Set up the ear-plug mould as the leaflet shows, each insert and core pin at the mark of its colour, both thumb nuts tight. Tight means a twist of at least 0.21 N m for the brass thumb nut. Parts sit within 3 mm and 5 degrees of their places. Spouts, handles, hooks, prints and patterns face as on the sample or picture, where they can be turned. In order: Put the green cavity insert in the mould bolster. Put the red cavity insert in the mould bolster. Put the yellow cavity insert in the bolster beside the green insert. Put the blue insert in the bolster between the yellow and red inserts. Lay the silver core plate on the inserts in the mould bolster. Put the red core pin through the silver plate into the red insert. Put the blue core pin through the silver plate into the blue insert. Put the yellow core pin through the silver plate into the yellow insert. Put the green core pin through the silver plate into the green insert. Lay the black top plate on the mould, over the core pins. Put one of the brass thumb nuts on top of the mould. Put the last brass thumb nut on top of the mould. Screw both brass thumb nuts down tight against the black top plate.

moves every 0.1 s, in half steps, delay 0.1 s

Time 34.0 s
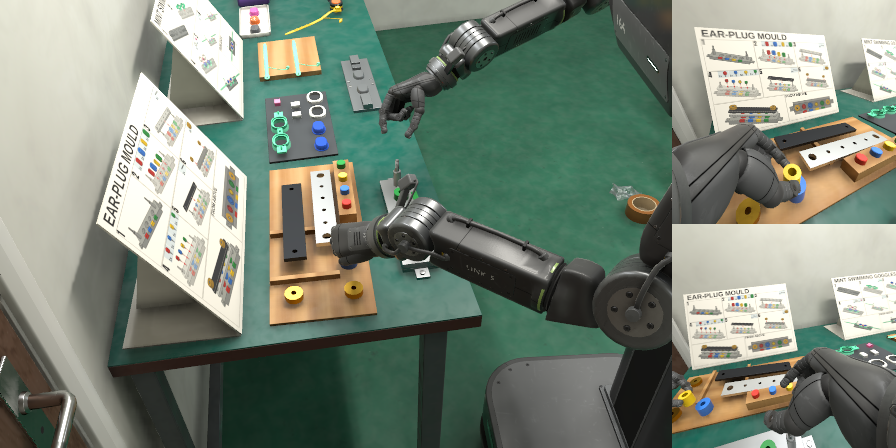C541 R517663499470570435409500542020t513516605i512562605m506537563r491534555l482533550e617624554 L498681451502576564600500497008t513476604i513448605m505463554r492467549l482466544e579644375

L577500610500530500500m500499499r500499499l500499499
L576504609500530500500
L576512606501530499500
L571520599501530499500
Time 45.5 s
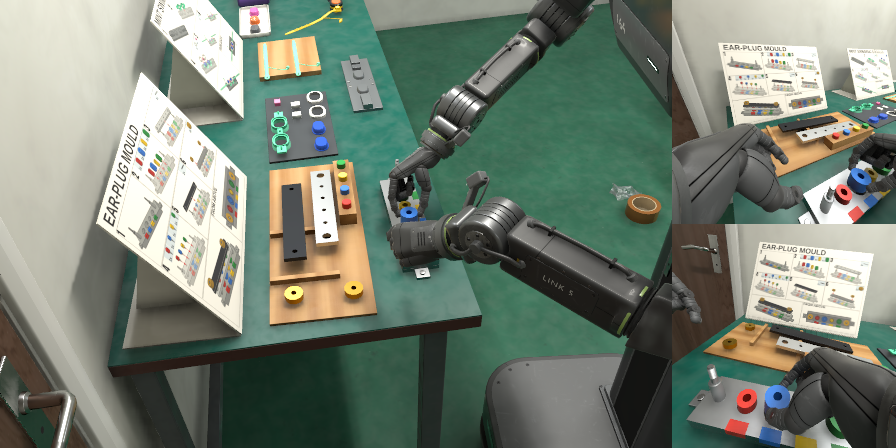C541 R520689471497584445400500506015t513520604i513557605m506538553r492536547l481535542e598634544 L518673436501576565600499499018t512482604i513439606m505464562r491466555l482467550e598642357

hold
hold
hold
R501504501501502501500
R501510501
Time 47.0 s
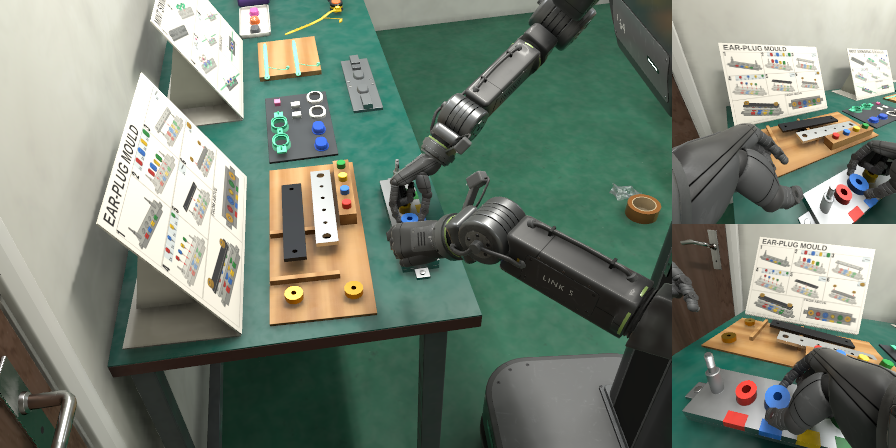C541 R520693472496584446400500506017t513518605i513559606m506538553r492536547l481535542e599635543 L518673436501576565600499499018t512482604i513439606m505464562r491466555l482467550e598642357

Rt500499500i500501500
Rt500499500i500501500
Rt500498500i500502499
Rt500497500i500502500
Rt500495500i500505500m500499504r500500501l500499503
Rt500497500m500500505r500499505l500499502
Rm500500505r500499504l501498505
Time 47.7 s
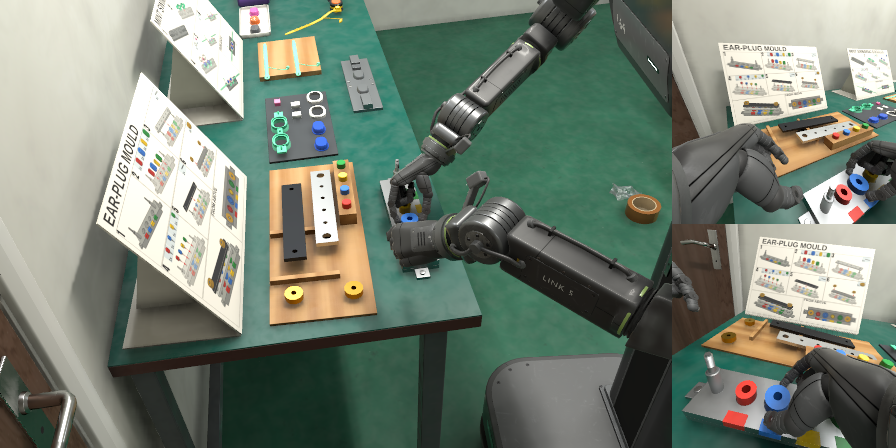C541 R520693472496584446400500506023t513514605i513563606m506537555r492535547l481534544e599635543 L518673436501576565600499499018t512482604i513439606m505464562r491466555l482467550e598642357

Rm500500505r500499506l501499502
R501492501m500499504
R501478504m500499504r500499504l500500501
R502456510r500500502
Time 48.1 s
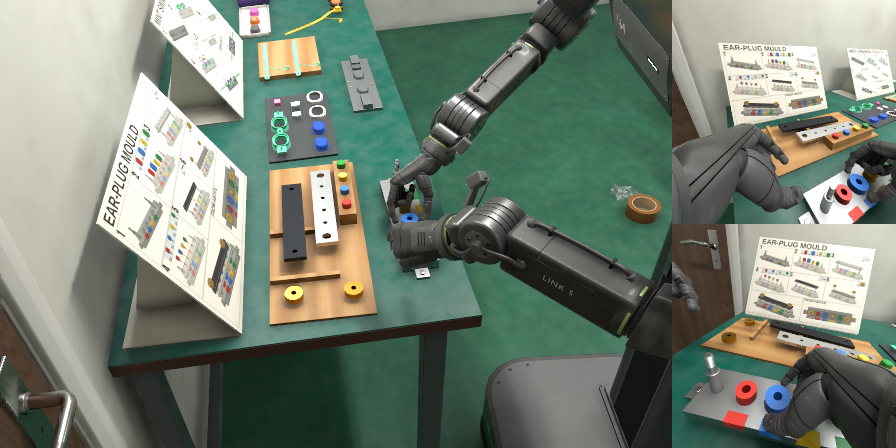C541 R520692472496584446400500506025t513513605i513565606m506537561r492534554l482533547e599635543 L518673436501576565600499499018t512482604i513439606m505464562r491466555l482467550e598642357

R503434520
R505428521l500500501
R503434517l500500501
R503454506l500500501
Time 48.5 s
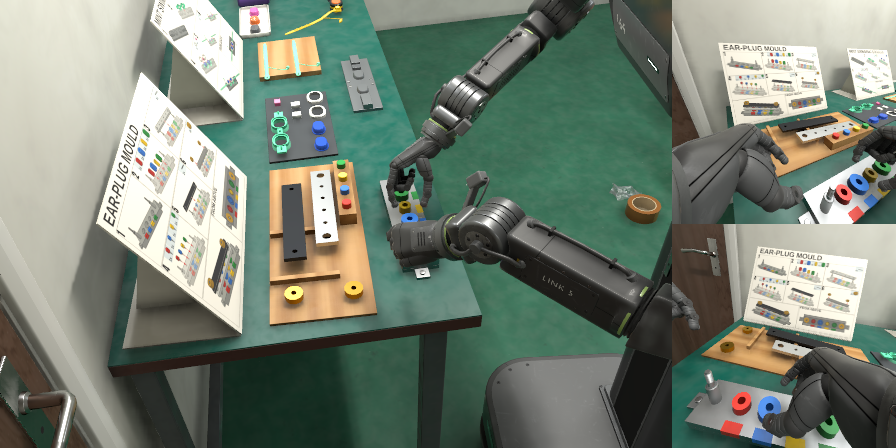C541 R521682475496584446400500506024t513513605i513565606m506536562r492534555l482533548e599630549 L518673436501576565600499499018t512482604i513439606m505464562r491466555l482467550e598642357

R501474501l501500502
hold
hold
hold
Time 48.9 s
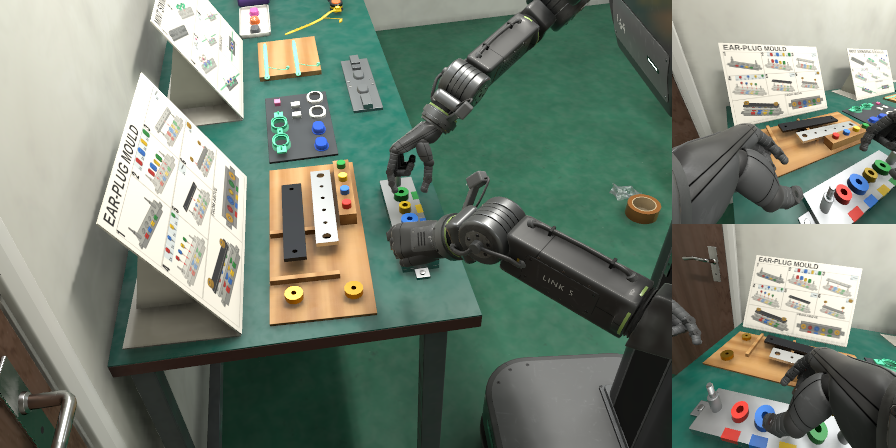C541 R521678475496584446400500506024t513513605i513565606m506536563r492534555l482533550e598629550 L518673436501576565600499499018t512482604i513439606m505464562r491466555l482467550e598642357

Ri500501500
Rt500498500i500504500m499500503r500500501
Rt500490501i501512501m499502517r500497510l500499503
Rt500482500i503516500m498519535r498509534l500500521
Rt500480498i505519498m498546537r497537545l497519538
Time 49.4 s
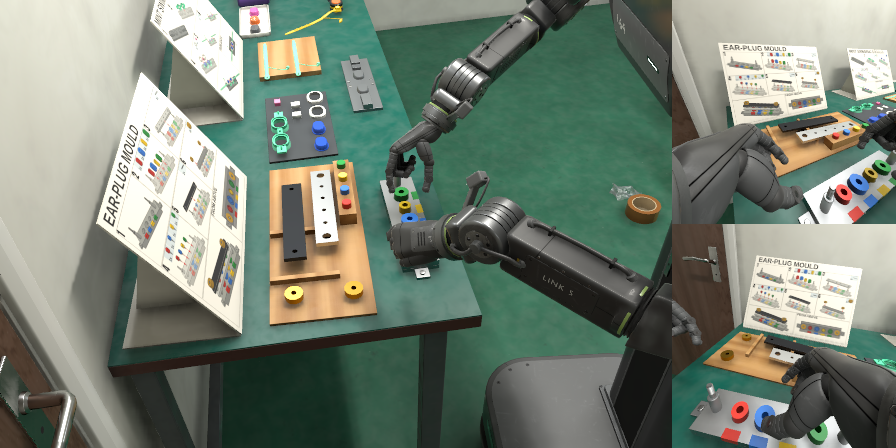C541 R521678475496584446400500506041t513504605i514576606m504539582r492532570l483531557e598629550 L518673436501576565600499499018t512482604i513439606m505464562r491466555l482467550e598642357

Rt500485498m499545524r497552534l492548533
Rm500531508r499542512l494553514
Rm500516500r501523500l496533499
Rr501512498l501512496
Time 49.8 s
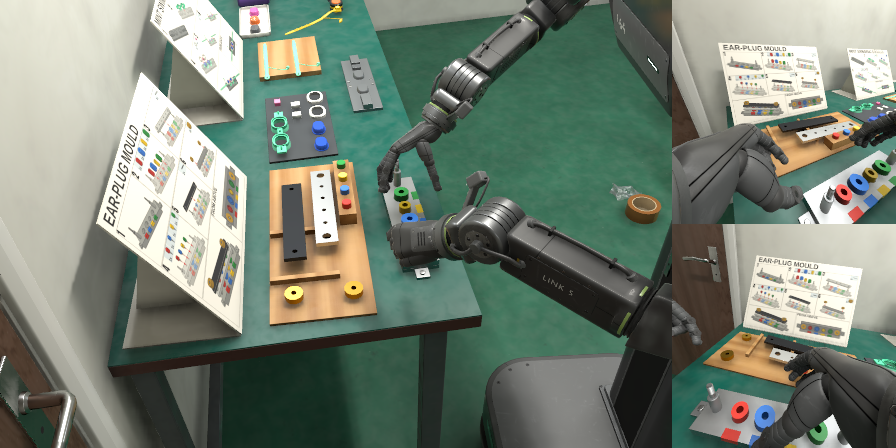C541 R521678475496584446400500506081t513489603i518589604m503586606r489584603l476583588e598629550 L518673436501576565600499499018t512482604i513439606m505464562r491466555l482467550e598642357

Rt500504501i500498501m500501499r500502499l501499501
R490498496504498501500t500511501i500489501m500493499r500493499l501491504
R473500491510496501500t500516501i500485501m500489500r500489500e466504489
R445502483518494501500t500513500i500488500m500488500r500488500l500490502e436512474
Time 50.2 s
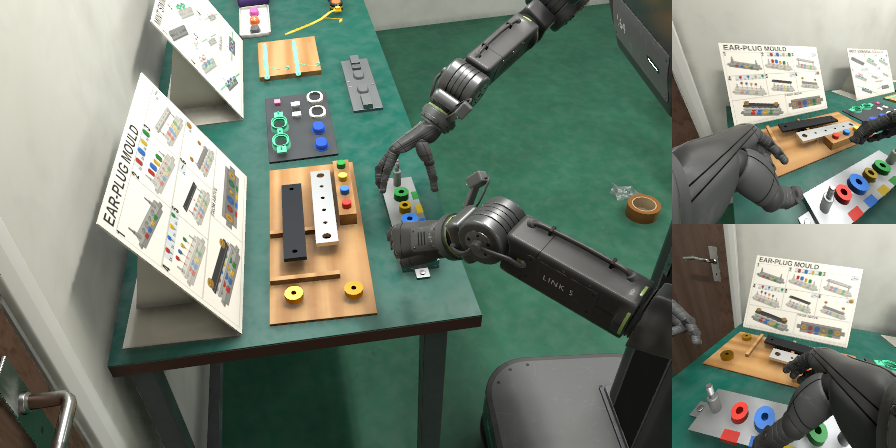C541 R519678475497585448400499505068t513500605i518578606m503582605r490581602l477578591e597629549 L518673436501576565600499499018t512482604i513439606m505464562r491466555l482467550e598642357

R417506473528492499500t500510500i500491500m500488500r500488500l500496501
R396506467535490501500i500495500m500495500r500495500l500496500
R385504461540488499500i500496500m500495500r500496500
R382504461541488501500t500504500i500499500m500499500
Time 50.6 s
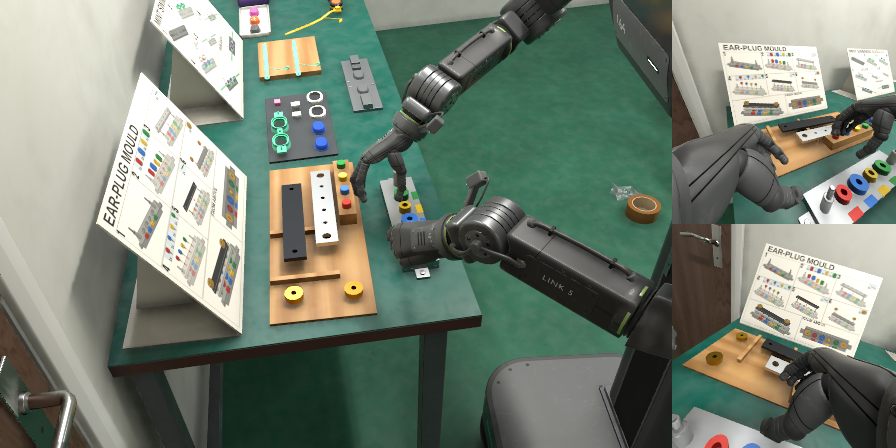C541 R503680471499593464400499500049t513509605i518570605m503572605r490571602l477571592e580632540 L518673436501576565600499499018t512482604i513439606m505464562r491466555l482467550e598643357

R385504461541488501500t499500500r500499500
R403504468534490502500t500501500i500499500m500499500r500499500
R425502475528492502500t500499500m500498500
R453500485517494503500
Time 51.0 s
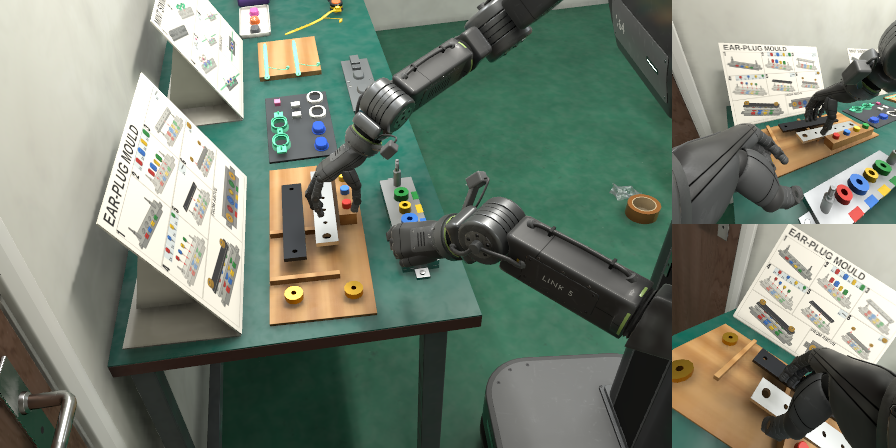C541 R485681466501599484400500493046t512510605i518569605m503570605r490569602l477570592e564631526 L518673436501576565600499499018t512482604i513439606m505464562r491466555l482467550e598643357

hold
hold
hold
hold
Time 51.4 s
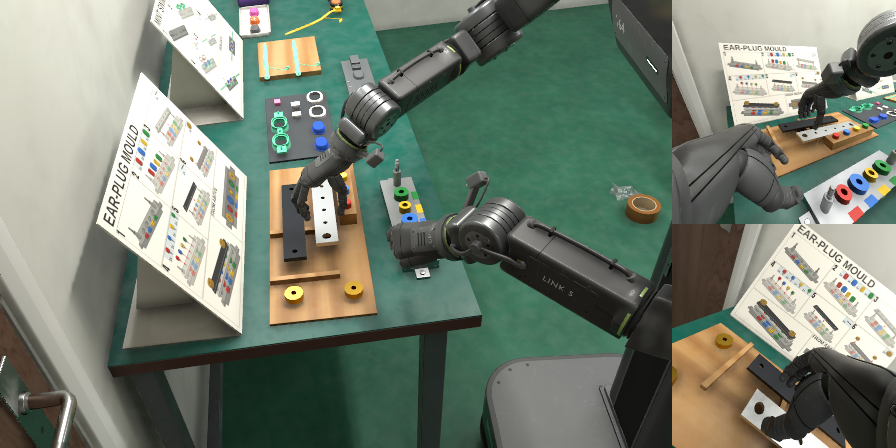C541 R482681465501599487400500491046t512510605i518568605m503569605r490569602l477570592e561631524 L518673436501576565600499499018t512482604i513439606m505464562r491466555l482467550e598643357

hold
R503512500
R504526501501502499500
R506544503
R504552504e503508486
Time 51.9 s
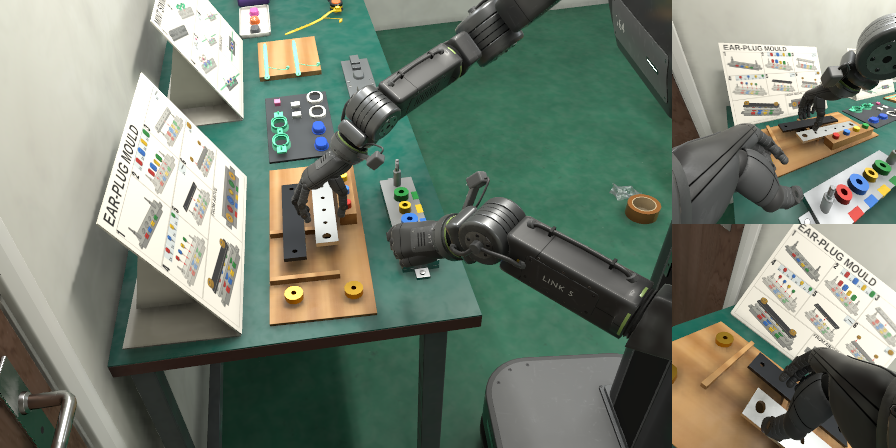C541 R483684465501599488400500492046t512510605i518568605m503569605r490569602l477570592e561632523 L518673436501576565600499499018t512482604i513439606m505464562r491466555l482467550e598643357

R504548504e503506489
R503538503
R503528500
R503520500
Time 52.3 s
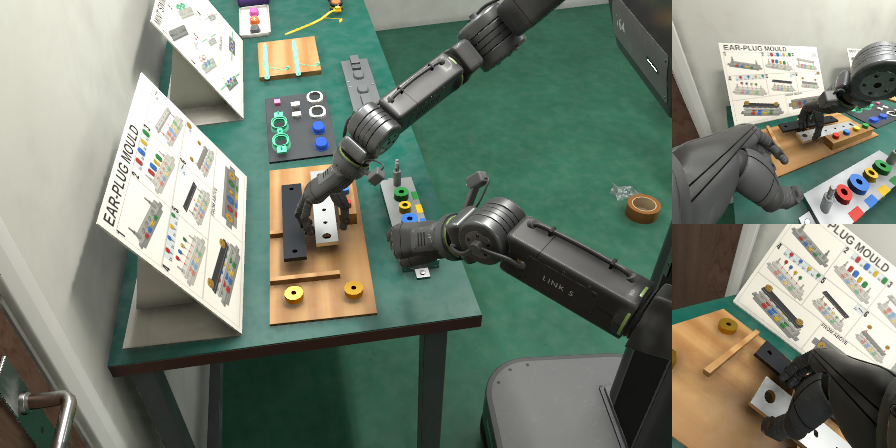C541 R483692466501599488400500492046t512510605i518568605m503569605r490569602l477570592e562633521 L518673436501576565600499499018t512482604i513439606m505464562r491466555l482467550e598642357

hold
hold
hold
Rt500503500i500497500m500497500r500497500l500497500
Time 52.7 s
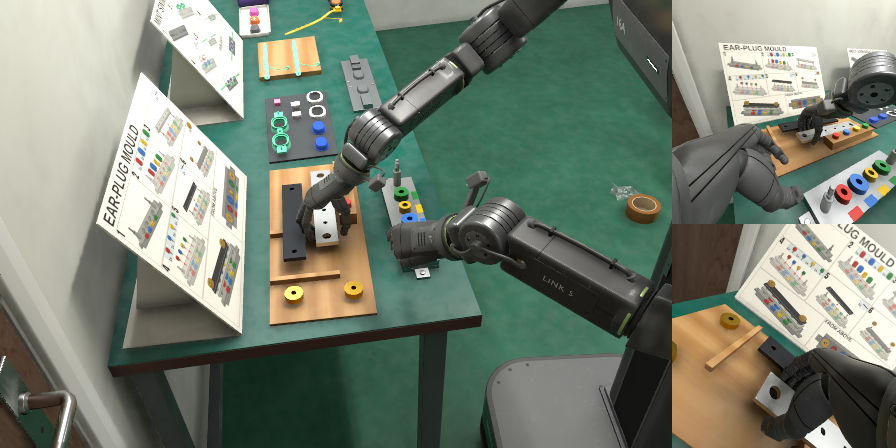C541 R483694466501599488400500492046t512510605i518568605m503569605r490569602l477570592e562633520 L518673436501576565600499499018t512482604i513439606m505464562r491466555l482467550e598642357

Rt500505500i500495500m500495500r500495500l500495500
Ri500495500r500495500
Rt500504500i500495500m500495500r500495500l500495500
Rt500499500i500495500m500495500r500495500l500495500
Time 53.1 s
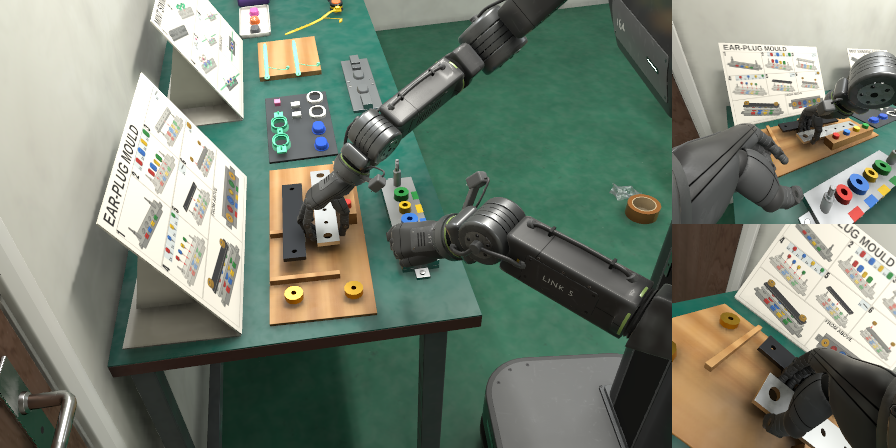C541 R483694466501599488400500492038t512513605i518564606m503564605r490564602l477565592e562633520 L518673436501576565600499499018t512482604i513439606m505464562r491466555l482467550e598642357

Rt501506499i500497499m500499499r500499500l500495500
Rt502519496i500493498m500498499r500498499
Rt503530492i500489497m500496499r500497499
Rt503530491i500486497m500493498
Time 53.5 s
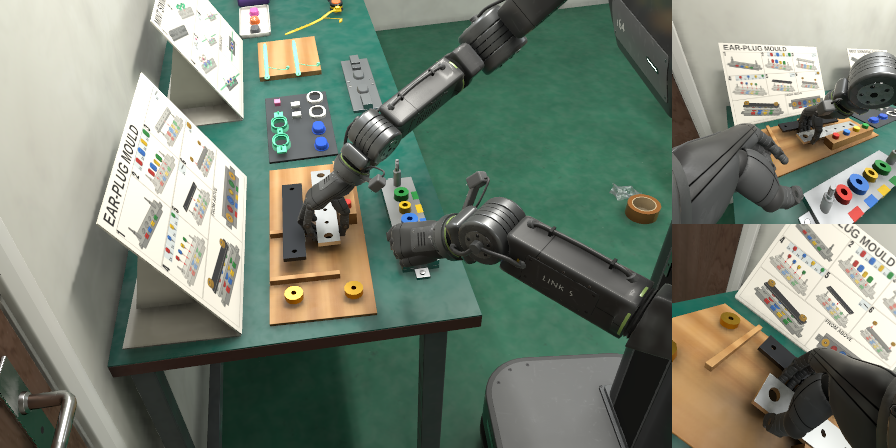C541 R483694466501599488400500492035t513515604i518563605m503564605r489563602l477560592e562633520 L518673436501576565600499499018t512482604i513439606m505464562r491466555l482467550e598642357

R501496499500496500500t502529491i499483496m500491498l500499500
R503492491501492501500
R505492477501490501500l500499500
R509494459504492501500
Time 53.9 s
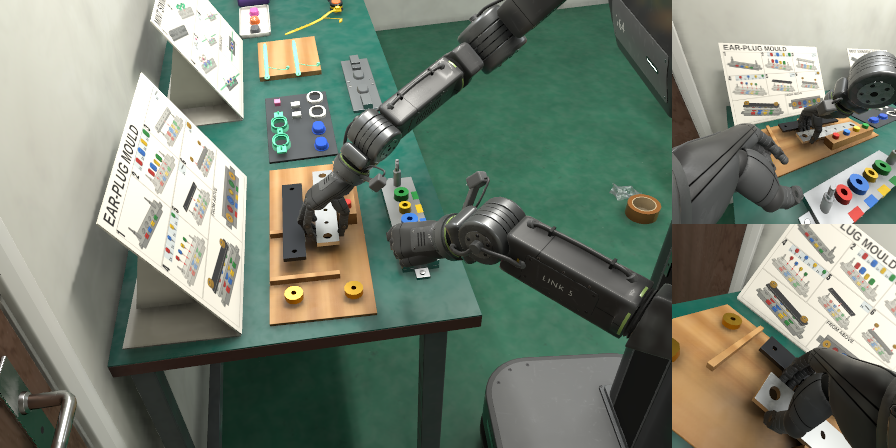C541 R483693464501599489401500489034t513516604i517563605m503563605r489563602l477559592e562633520 L518673436501576565600499499018t512482604i513439606m505464562r491466555l482467550e598642357

R512496445506494500500
R512498439507496501500
R512496439507496501500
R513498440506496500500
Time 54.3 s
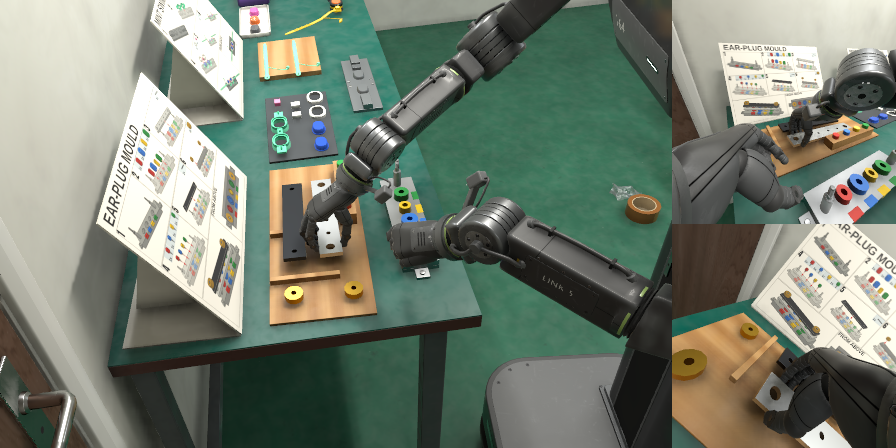C541 R485693455501600492401500486034t513516604i517563605m503563605r489563602l477559592e560634514 L518673436501576565600499499018t512482604i513439606m505464562r491466555l482467550e598642357

R512502447504496501500
R509506459
R507506476503498500500
Rt500529491r501496499
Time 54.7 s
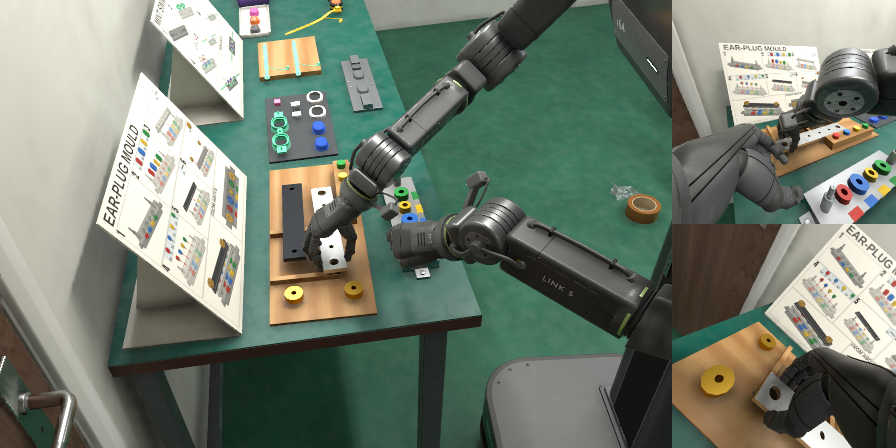C541 R486694447501600494401500484034t513516604i517563605m503563605r489563602l477559592e560635508 L518673436501576565600499499018t512482604i513439606m505464562r491466555l482467550e598642357

R503500497
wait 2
Rt500515497i500491499m501495499r500498500
Rt501500500i500499500m500499500r499500500
Rt500499500i500501500m500501500r500501500l500501500
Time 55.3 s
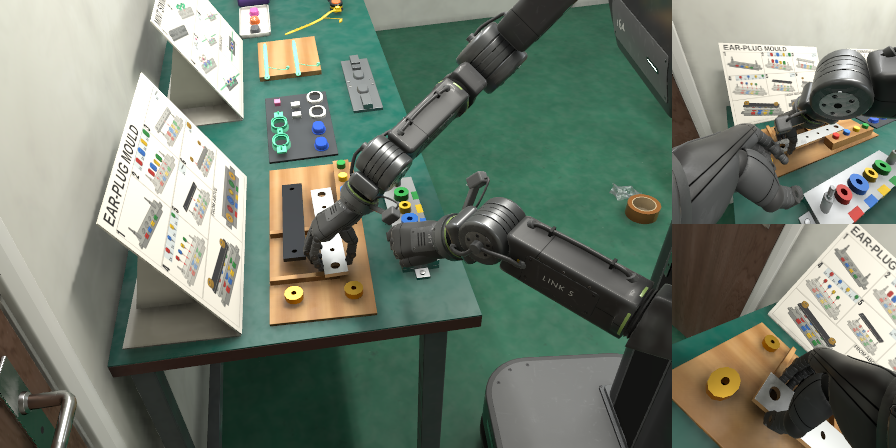C541 R486694447501600495401501484036t513515605i517563605m503563605r489563602l477559592e560635507 L518673436501576565600499499018t512482604i513439606m505464562r491466555l482467550e598642357

Rt500499500i500502500m500502500r500502500l500502500
Rt500499500i500503500m500503500r501503500l500503500
Rt500498500i500503500m500503500r500503500l500504500
Rt500495500i500506500m500504500r500504500l500510500
Rt499497500i501507500
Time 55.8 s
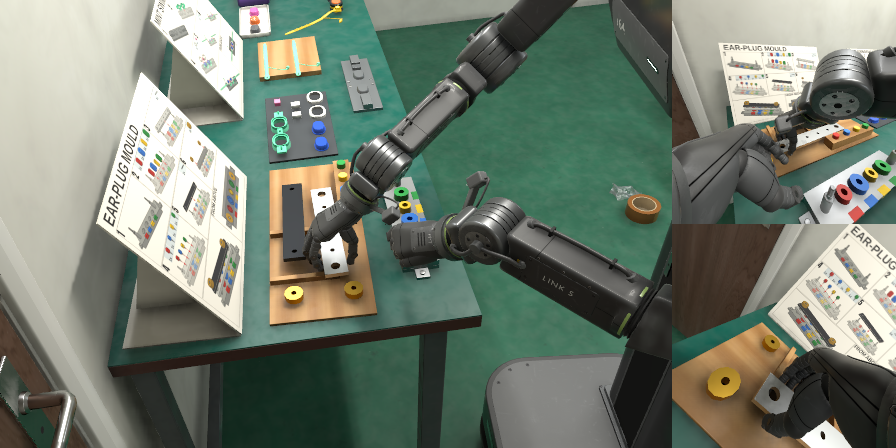C541 R486694447501600495401501484042t513512605i517566605m503567605r490566602l476563592e559635507 L518673436501576565600499499018t512482604i513439606m505464562r491466555l482467550e598642357

Ri501507500
hold
R500492503i502503500
R500480508
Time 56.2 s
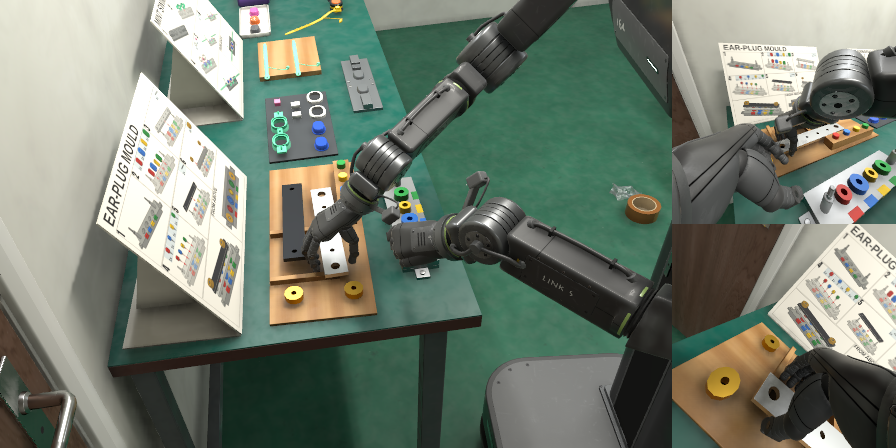C541 R486694447502600495401501484049t513509605i517572605m503569605r490569602l476571592e559635508 L518673436501576565600499499018t512482604i513439606m505464562r491466555l482467550e598642357

R498476526500502500500t500501500e496490527
R495482548i500497500e499490541
R494492567500504500500i499495500e504490551
R493498577
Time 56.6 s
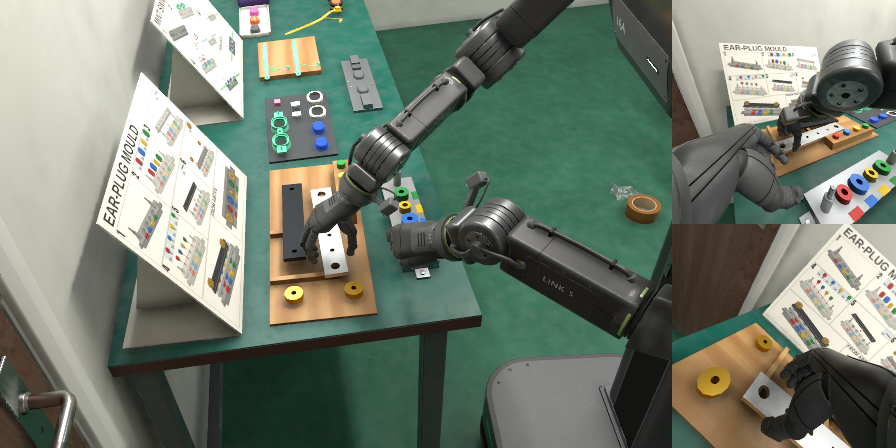C541 R485691452501600495401501485048t513510605i518572605m503569605r490569602l476571592e559634513 L518673435501576566600499499018t512482604i513439606m505464562r491466555l482467550e598642357

R493500579499504501500
R492502578
R494508564
R495516543500502500500
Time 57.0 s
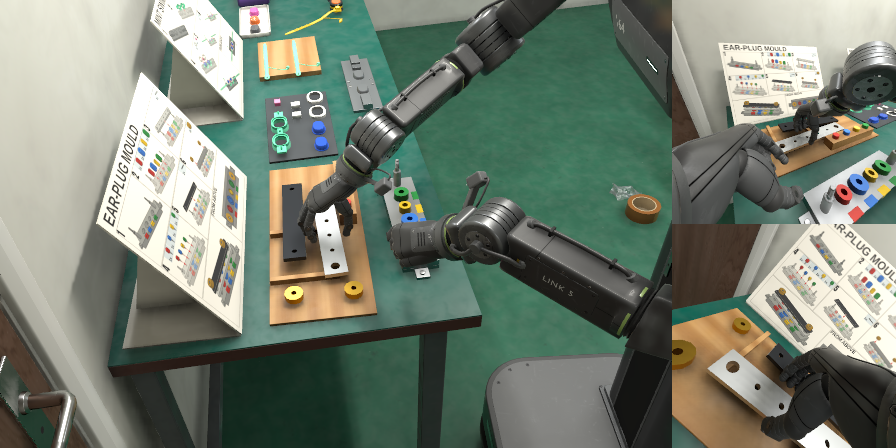C541 R484691465501600494401500487046t513510605i518569605m503569605r490569602l476571592e562632522 L518673436501576565600499499018t512482604i513439606m505464562r491466555l482467550e598643357

R499520521
hold
hold
hold
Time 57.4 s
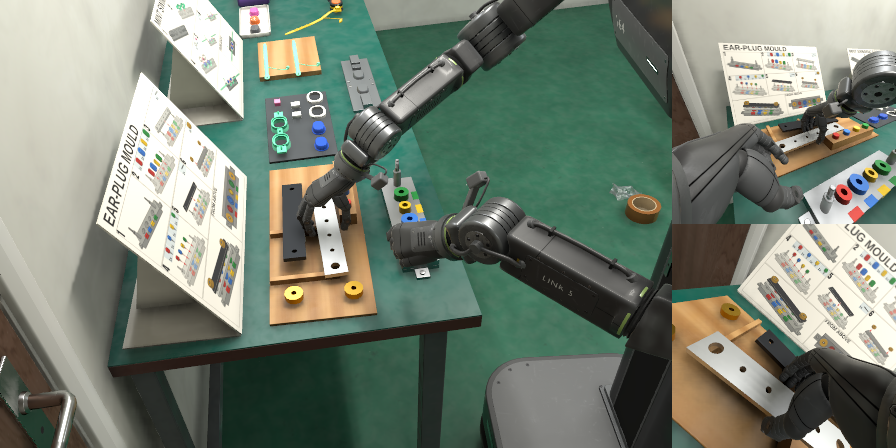C541 R483694469501600494401500487046t513510605i518569605m503569605r490569602l476571592e562632522 L518673436501576565600499499018t512482604i513439606m505464562r491466555l482467550e598643357

Rt500503500i500497500m501497500r500497500l500498500 L502490480501496501500
Rt500505500i500495500m500495500r500495500l500495500 L503480459501490501500
Ri500495500m500495500r500495500 L504464426500484500500
Rt500504500i500495500m500495500r500495500l500495500 L504452407500480500500
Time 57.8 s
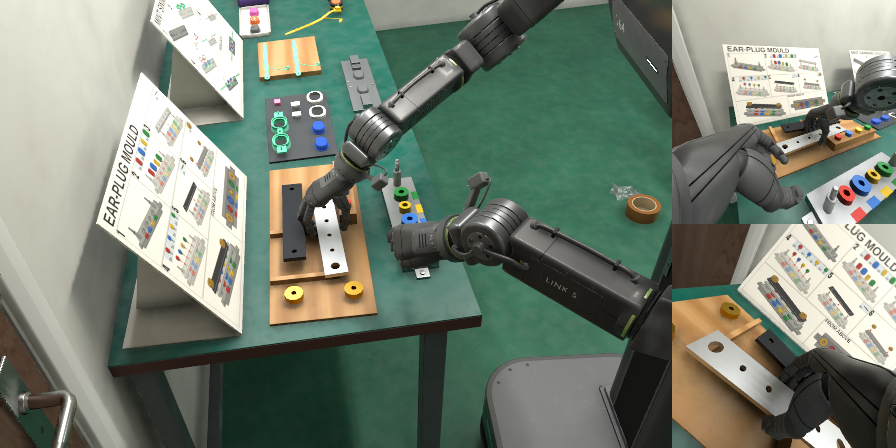C541 R483694469501600494401500487040t513513605i518565605m503566605r490565602l476567592e562633522 L518671432499575566600500502018t512482604i513439606m505464562r491466555l482467550e601641354

Rt500499500i500495500m500495500r500495500l500495500 L505452408500480500500
Ri500501500m500495500r500501500l500495500 L504462426500484500500
Rt501512498i500496499m500499499r500499500 L503476456500490500500
Rt502525495i500490498m500497499r500497499
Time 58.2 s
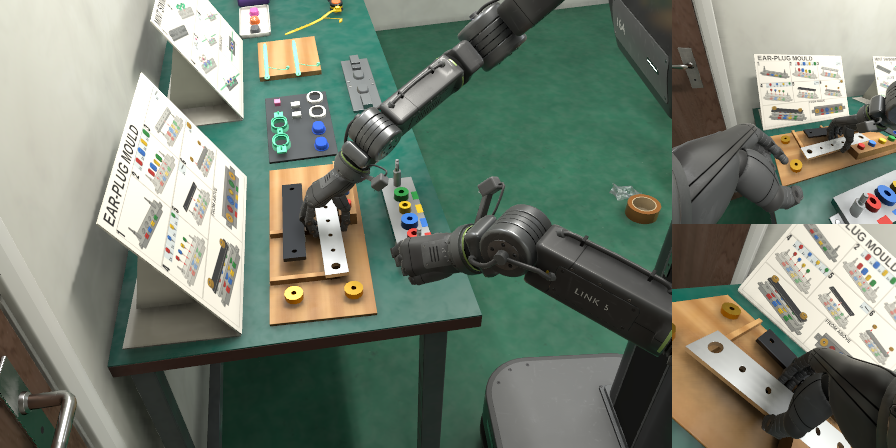C541 R483694469501600494401500487038t513512605i518563605m503562606r490563602l476561592e562633522 L518664417492575565599499513018t512482604i513439606m505464562r491466555l482467550e606636346

Rt503533490i500485496m500494498l501499500
R501496501t502530491i499484496m500492498r500496499
R501482501t501530490i499482495m500491497l500498500
R507464501
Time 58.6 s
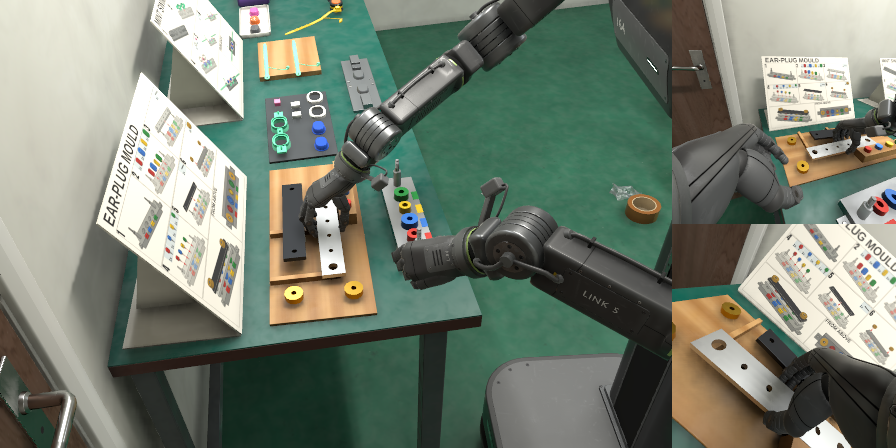C541 R483694469501600494401500487034t514516604i517563605m503563605r489563602l477560592e562632522 L518663416491575565599499514018t512482604i513439606m505464562r491466555l482467550e606636346

R531444505t501526492i500484496m501492498
R560432510500498500500t500521495i500487498m501493499r500497500
R589428517t500524493i500485497m501492498e541488570
R606430519t501527492i500484496r501496499e550484575
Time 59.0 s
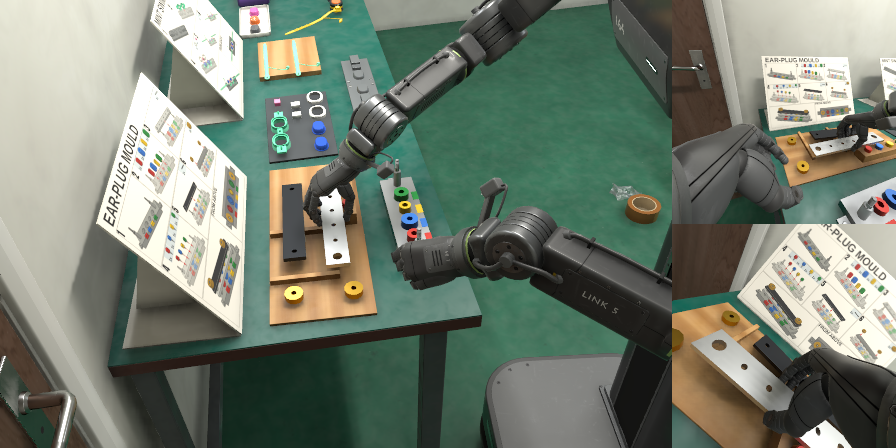C541 R489685470501600494401500487035t513516605i517563605m504563605r489563602l476559592e566631530 L518663416491575565599499514018t512482604i513439606m505464562r491466555l482467550e606636346

R614436520500498500500t501530490i500482495m500490497r501495499
R611444518
R591468515
R569492509500498497500
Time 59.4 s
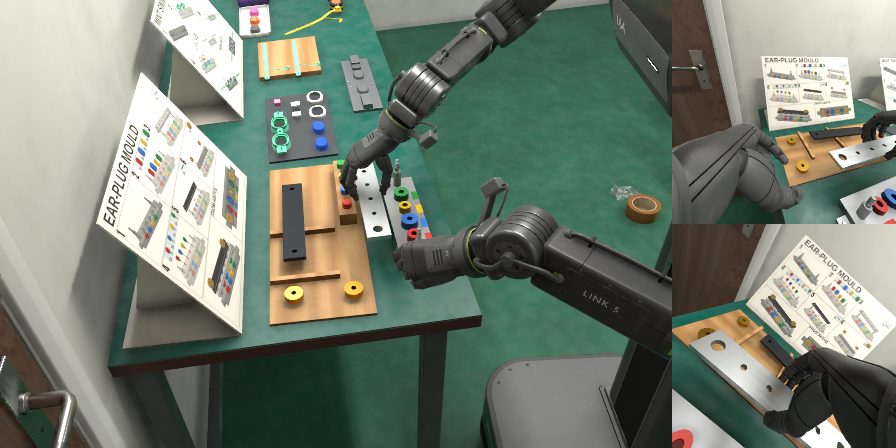C541 R507675473500600494401499486034t513516604i518563605m503563605r490563602l476559592e576629541 L518663416491575565599499514018t512482604i513439606m505464562r491466555l482467550e606636346

R541506506
hold
hold
hold
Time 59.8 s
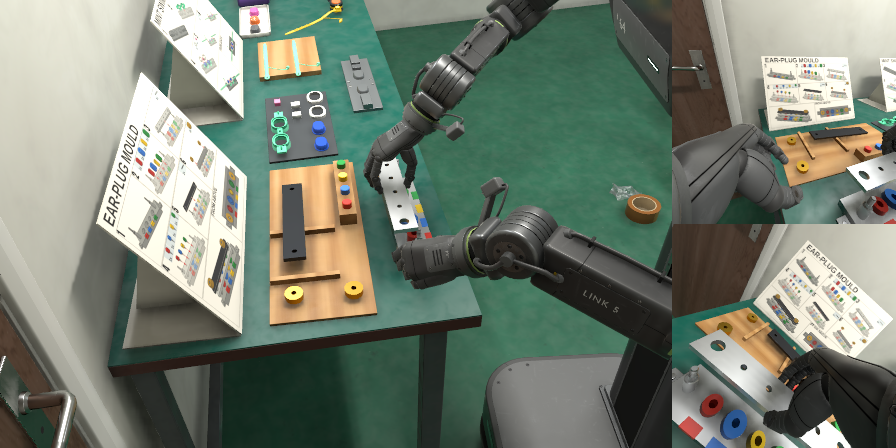C541 R514676474501600495401500486034t513516605i518562605m503563605r490563602l476559592e578629543 L518663416491575565599499514018t512482604i513439606m505464562r491466555l482467550e606636346

hold
R508500500
R516502501
R526504502
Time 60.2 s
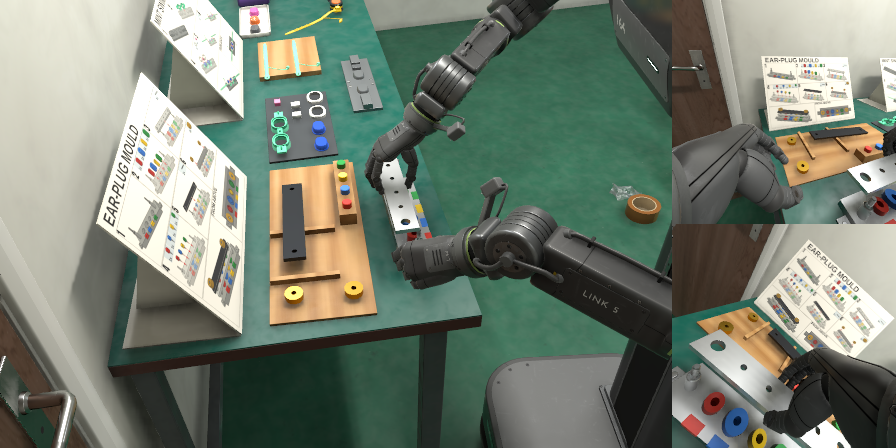C541 R515676474501600495401501485034t513516605i518562605m503563605r490563602l476559592e579629544 L518663416491575565599499514018t512482604i513439606m505464562r491466555l482467550e606636346

R530504504
R530506504
R526504502499500499500
R516502501
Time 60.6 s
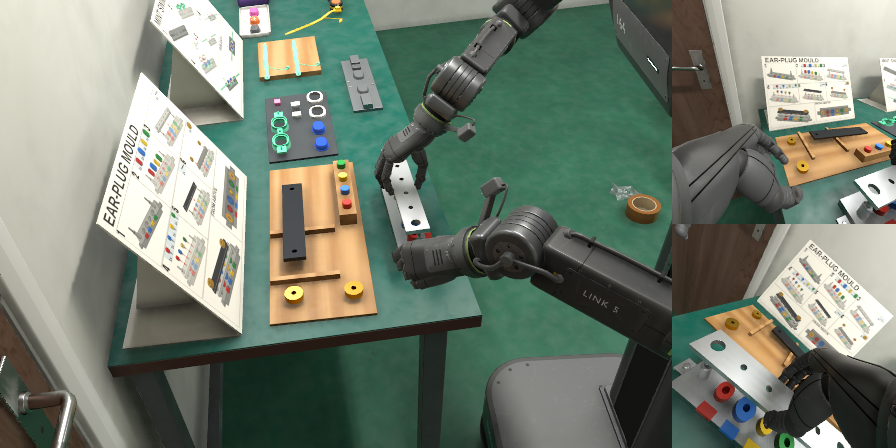C541 R519677475501600494401501485034t513516605i518562605m503563605r490563602l476559592e582629545 L518663416491575565599499514018t512482604i513439606m505464562r491466555l482467550e606636346

hold
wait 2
R501500501
R501504501
R501510501
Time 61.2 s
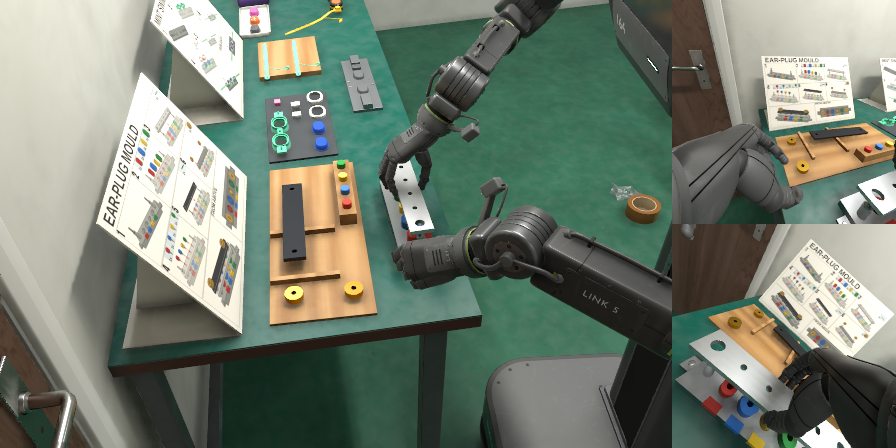C541 R520678475502600494401501486034t513516605i518562605m503563605r490563602l476559592e583629545 L518663416491575565599499514018t512482604i513439606m505464562r491466555l482467550e606636346

R501514501
R503518500
R503518500
R501520499
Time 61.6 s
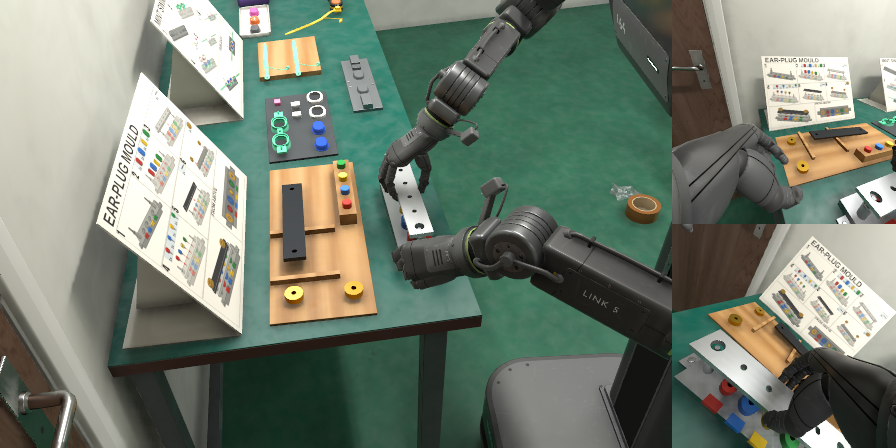C541 R520680475502600494401501486034t513516605i518562605m503563605r490563602l476559592e583630545 L518663416491575565599499514018t512482604i513439606m505464562r491466555l482467550e606636346

R501520499
R503520500
R503518500t500530490
R501518501
